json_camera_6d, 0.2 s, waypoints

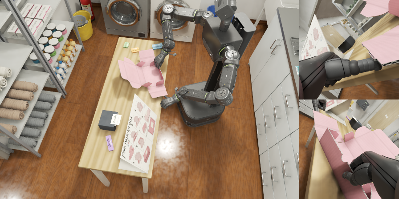R 77 -266 1801, -8 57 82, -72 53 -44, 0, tips 18 39 103, 18 49 105, 4 42 104, -9 37 100, -23 42 92. L 91 53 1651, -42 60 69, 84 -3 54, 19, tips 90 -3 67, 17 -36 53, 5 -33 54, -8 -32 49, -18 -32 46. Base. Camera 1448, 1 -52 -86
{"right": {"position": [0.077, -0.266, 1.801], "rotation": [0.687, 0.626, -0.370, -0.723, 0.534, -0.439], "gripper": 0.000, "thumb": [0.018, 0.039, 0.103], "index": [0.018, 0.049, 0.105], "middle": [0.004, 0.042, 0.104], "ring": [-0.009, 0.037, 0.100], "little": [-0.023, 0.042, 0.092]}, "left": {"position": [0.091, 0.053, 1.651], "rotation": [-0.345, -0.802, 0.488, 0.841, -0.033, 0.540], "gripper": 0.019, "thumb": [0.090, -0.003, 0.067], "index": [0.017, -0.036, 0.053], "middle": [0.005, -0.033, 0.054], "ring": [-0.008, -0.032, 0.049], "little": [-0.018, -0.032, 0.046]}, "base": [0.000, 0.000, 0.000]}

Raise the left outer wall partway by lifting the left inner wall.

{"right": {"position": [0.077, -0.261, 1.808], "rotation": [0.687, 0.625, -0.370, -0.723, 0.536, -0.436], "gripper": 0.000, "thumb": [0.021, 0.078, 0.069], "index": [0.016, 0.020, 0.089], "middle": [0.004, 0.030, 0.097], "ring": [-0.009, 0.034, 0.099], "little": [-0.023, 0.043, 0.092]}, "left": {"position": [0.089, 0.052, 1.648], "rotation": [-0.356, -0.800, 0.483, 0.842, -0.050, 0.538], "gripper": 0.012, "thumb": [0.089, -0.011, 0.070], "index": [0.017, -0.035, 0.054], "middle": [0.005, -0.033, 0.054], "ring": [-0.008, -0.031, 0.049], "little": [-0.017, -0.031, 0.046]}, "base": [0.000, 0.000, 0.000]}
